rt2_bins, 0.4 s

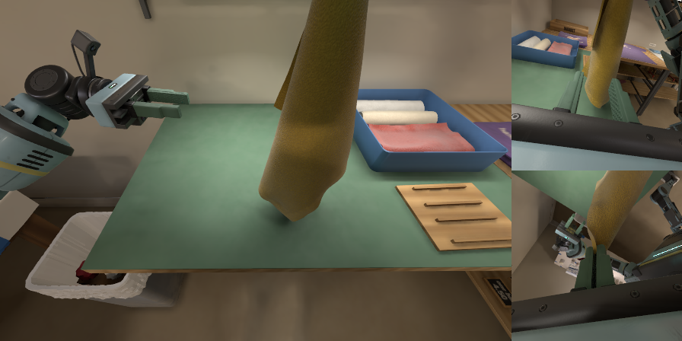R 499 -101 485, 0 53 -85, -70 -60 -38, 2. L 541 140 238, -8 -100 -6, -100 8 0, 36. Base. Head 0 48. Camera 222 0 414, 67 0 -74, 0 -100 0

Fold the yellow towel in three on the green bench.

0 128 128 128 128 128 128 252 145 85 133 126 129 112 171 128 128 128 128 128
